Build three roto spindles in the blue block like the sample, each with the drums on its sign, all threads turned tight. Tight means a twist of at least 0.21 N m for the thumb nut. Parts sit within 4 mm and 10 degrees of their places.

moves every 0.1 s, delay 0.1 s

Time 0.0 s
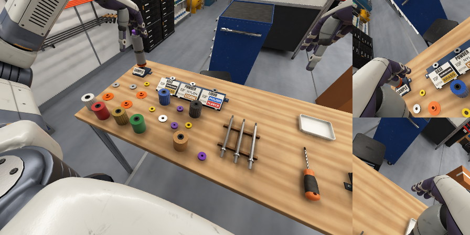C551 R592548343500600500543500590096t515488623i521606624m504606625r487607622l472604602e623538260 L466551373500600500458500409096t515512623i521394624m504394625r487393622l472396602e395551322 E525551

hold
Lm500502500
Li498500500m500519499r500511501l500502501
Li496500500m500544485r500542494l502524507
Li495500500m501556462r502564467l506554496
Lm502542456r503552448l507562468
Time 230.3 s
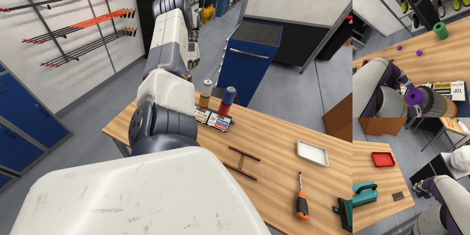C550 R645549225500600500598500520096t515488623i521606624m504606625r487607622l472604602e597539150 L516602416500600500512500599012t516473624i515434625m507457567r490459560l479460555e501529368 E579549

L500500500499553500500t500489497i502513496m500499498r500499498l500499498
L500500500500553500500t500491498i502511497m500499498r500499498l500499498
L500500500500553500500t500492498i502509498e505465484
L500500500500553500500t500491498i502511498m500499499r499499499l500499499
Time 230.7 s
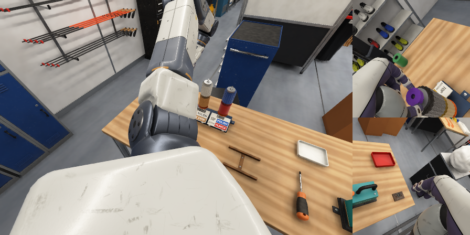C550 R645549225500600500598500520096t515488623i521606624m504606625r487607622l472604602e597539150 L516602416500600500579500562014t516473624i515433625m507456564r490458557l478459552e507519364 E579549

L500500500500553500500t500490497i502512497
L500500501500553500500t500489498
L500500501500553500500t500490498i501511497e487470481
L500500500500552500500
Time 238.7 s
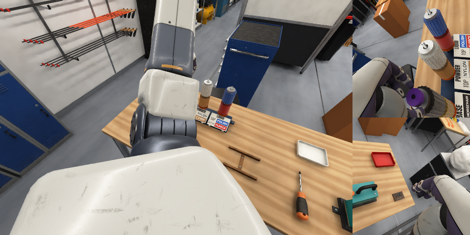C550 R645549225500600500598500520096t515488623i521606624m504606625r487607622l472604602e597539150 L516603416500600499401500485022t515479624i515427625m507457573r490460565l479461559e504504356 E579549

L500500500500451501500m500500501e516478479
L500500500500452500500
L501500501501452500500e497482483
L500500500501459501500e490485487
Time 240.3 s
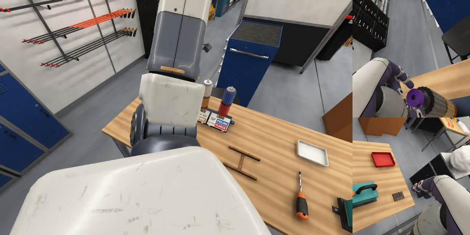C550 R645549225500600500598500520096t515488623i521606624m504606625r487607622l472604602e597539150 L516603416500600500479500402022t515479624i515427625m507457574r490460566l479461559e511491343 E579549

L500500499500502500500t500495500i500504500
L501501499500505500500
L501501499500510500500
L500501500500514500500t500496500i500504500
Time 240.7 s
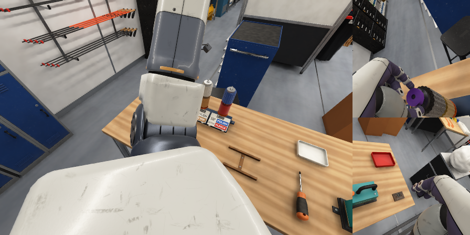C550 R645549225500600500598500520096t515488623i521606624m504606625r487607622l472604602e597539150 L516603416500600500476500403018t515476624i515430625m507457574r490460566l479461559e510491343 E579549

L499500501500519500500t500496499e470502506
L499500501500524500500t501483496i502516496m500500497r500499498l500500498
L500500501500533500500t502472490i504526490r500500497
L500500500500541500500t501471489i504527489m500500497l501500497
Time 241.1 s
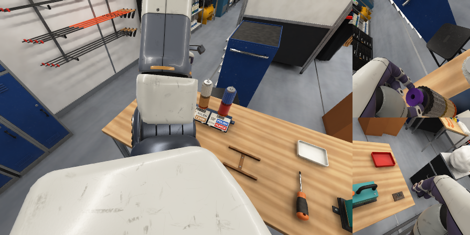C550 R646549225500600500598500520096t515488623i521606624m504606625r487607622l472604602e597539150 L516603416500600500451500413014t516473624i515433625m507457574r490460565l479461559e500491346 E579549

L500500500500546500500t501472490i504525490m500500497r500500497
L500500500500549500500t500475492i504523492m500500497r500500497l501499497e496522520
L500500500499550500500t500478493i504521493m500500497r500500497
L500500500499550500500t500482495i503517495m500500497r500500497l500500498
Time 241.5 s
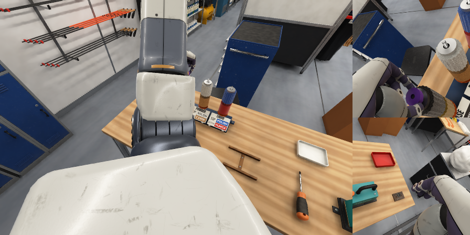C550 R645549225500600500598500520096t515488623i521606624m504606625r487607622l472604602e597539150 L516603416500600500408500460012t516472624i515434625m507457570r490460562l479461556e497498352 E579549

L500500500500549500500t499485496i502514496m500500497r500500497l500500498
L500500500500550499500t499488497i501511497m500500497l500500498e502533520
L500500500500549500500t499489497i501510497m500500497r500499498l500499498e515534519
L500500500500549500500t499490498i501509498e524534516
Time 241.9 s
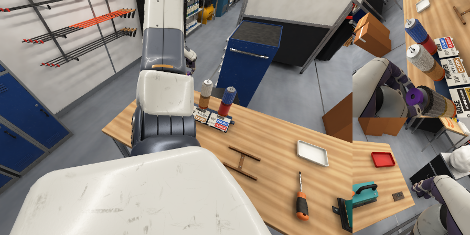C550 R645549225500600500598500520096t515488623i521606624m504606625r487607622l472604602e597539150 L516603416500600500405500532013t516473624i515433625m507456566r491460558l479460553e496510361 E579549

L501500500499549500500m500499498l500499499
L501500500499548500500t500488497i502513497r499499499l500499499
L500500500500545500500m500499499e522524507
L500500500500540500500t500489497i502511497r499499499
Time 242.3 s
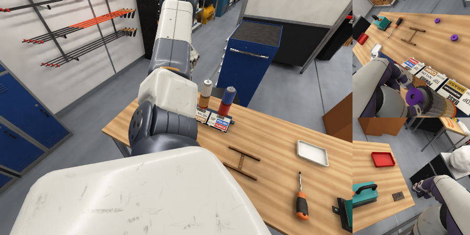C550 R645549225500600500598500520096t515488623i521606624m504606625r487607622l472604602e597539150 L516603416500600500450500587013t516472624i515433625m507456563r490459557l478459552e503524366 E579549

L501500500499525500500t500490497r500498499
Lt500491498i501510498
Lt500490497i501511497
Lt499487497i501513497
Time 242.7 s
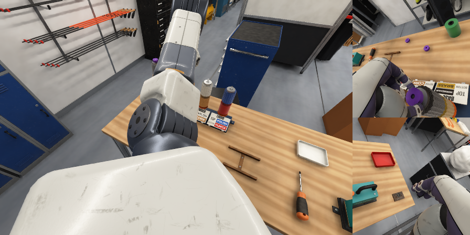C550 R645549225500600500598500520096t515488623i521606624m504606625r487607622l472604602e597539150 L516603416500600499486501599014t516473624i516433625m507455563r490457556l478459551e509529367 E579549

Lt500488497
Li502512497
L501500499t500490497i502511497
L502500499t500491498i502510498
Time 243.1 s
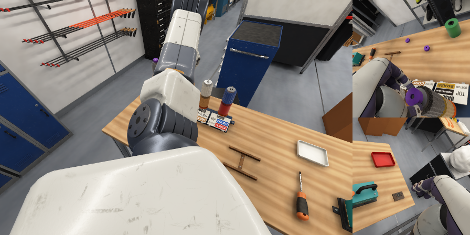C550 R645549225500600500598500520096t515488623i521606624m504606625r487607622l472604602e597539150 L516603416500600499486501599013t515472624i515433625m507455563r490457556l478459551e510529367 E579549

Lt500491498i501509498
L501500500t500489497i501510497
Li501511497
Li502510497
L501500500500498500500t500494499i501505499
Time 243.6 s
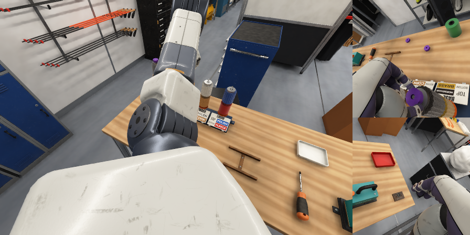C550 R645549225500600500598500520096t515488623i521606624m504606625r487607622l472604602e597539150 L516603416500600499486500599014t516473624i515433625m507455563r490457556l478459551e510529367 E579549

L501500500500493500500t500500501i500500501
L500500500500483500500t500502500i500498500
L500500500500470500500t500504500i500496500
L500501500500461500500t500504499i500496499e489483496
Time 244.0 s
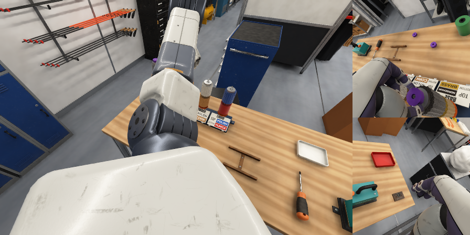C550 R645549225500600500598500520096t515488623i521606624m504606625r487607622l472604602e597539150 L516603416500600500468500595017t516475625i515432626m507455563r490457556l478459551e508528367 E579549

L500500500500456500500
L500499500501453500500
L500499499501452500500t500501500m500501504r500502504l500500502
L499499499500453500500m500502507r500501504l500501503
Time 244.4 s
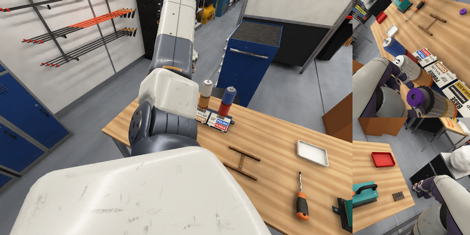C550 R645549225500600500598500520096t515488623i521606624m504606625r487607622l472604602e597539150 L517603416500600500417500555022t515478624i515428625m507455563r490457556l478459551e504518364 E579549

L500500500500453500500m499501509r500502507l501502506e505472484
L500500501500453500500
L500500500501453501500m500499504r500500504l500500503
L500500500501452501500r500500502l500500502e513474479
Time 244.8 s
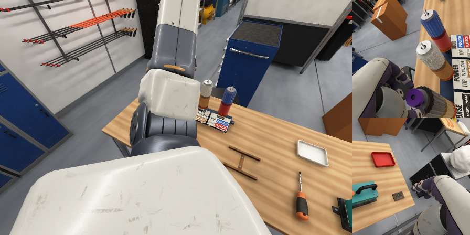C550 R645549225500600500598500520096t515488623i521606624m504606625r487607622l472604602e597539150 L516603416500600499401500489022t515479624i515428625m506457572r490459563l479461557e505506357 E579549

L500500500500453500500m500500502r500500502l500500502
L500500500500455500500
L500500500501458501500
L500500500500468501500r500501501
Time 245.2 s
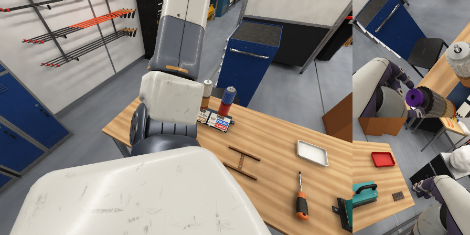C550 R645549225500600500598500520096t515488623i521606624m504606625r487607622l472604602e597539150 L516603416500600499430500428022t515479624i515428625m506457574r490459565l478460559e510497349 E579549

L500500500500485500500
hold
hold
hold
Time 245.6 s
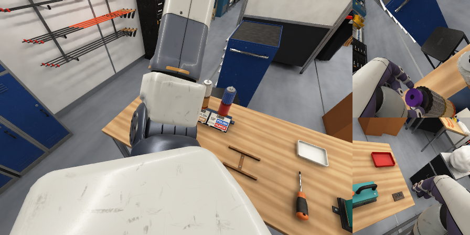C550 R645549225500600500598500520096t515488623i521606624m504606625r487607622l472604602e597539150 L516603416500600500447500415022t515479624i515428625m506457574r490460566l478460559e513494346 E579549

L500500500500500501500
Lt500496500i500503500
L501500500500502500500
L500500500500505500500t500496500
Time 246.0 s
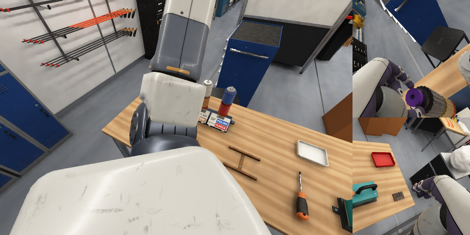C550 R645549225500600500598500520096t515488623i521606624m504606625r487607622l472604602e597539150 L516603416499600500447499415020t515477624i515429625m506457574r490460566l478460559e513494345 E579549

L499500500500510500500t500497500i500503500
L499500501500516500500t499497500
L500500501500528499500i499503500
L501500500500540499500t500494499i500506499
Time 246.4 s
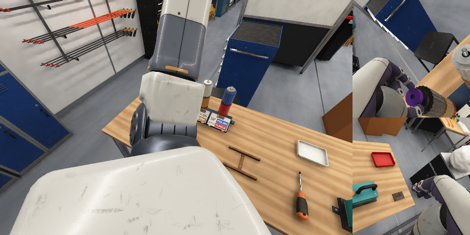C550 R645549225500600500598500520096t515488623i521606624m504606625r487607622l472604602e597539150 L516603416499600500432499427016t516474624i516431625m506457574r490460566l478460559e511495347 E579549

L500501500500548500500t501478493i503521493m500500497r500499498l500500498
L499501501500553500500t503464485i506533486r500500497e488527523
L500501502500555500500t502466486i505530487m500500497l501500497
L500500502500555500500t501468487i505529488m500500497r500500497
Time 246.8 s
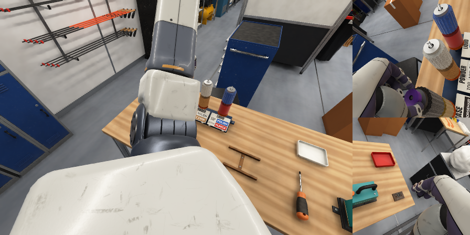C550 R645549225500600500598500520096t515488623i521606624m504606625r487607622l472604602e597539150 L516603416500600500401500490011t518471624i515435624m506457572r490460564l478460557e505502355 E579549

L501500501499554500500t499472489i505526490m500500497r500500497l501499498
L501500501499555500500t498475491i503523492m500500497r500500497l500499498
L501500501500555500500t498480494i500519494m500500497r500500497l500500498e506535516
L500500501500554499500t503482494i496517494m500500497l500500498
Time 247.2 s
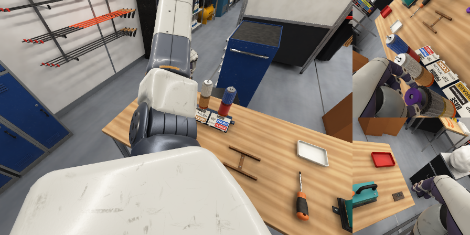C550 R646549225500600500598500520096t515488623i521606624m504606625r487607622l472604602e597539150 L516603416499600500424500565010t514471624i519435625m506457568r490460561l479460555e502516363 E579549

L501500501500551500500t503484495i501515495m500500497r500499497l500499498e523529508
L502500501500545500500t501488497i502511497m500500497l500499498
L503500500499529500500t499492498i501508498m500499498l500499498
Li501507498m500499498r499499499
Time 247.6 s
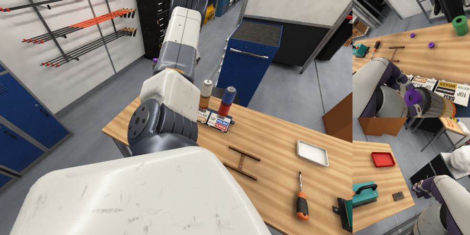C550 R645549225500600500598500520096t515488623i521606624m504606625r487607622l472604602e597539150 L516603416500600500482500598012t517472624i515434625m506457564r491459558l478459552e509527367 E579549

Lt498491498i501508498m500499499r499499499
Lt498492498i501507498m500499499
L501500500500499500500t499495499i501505499
L501500500500495500500t500498500i500502500
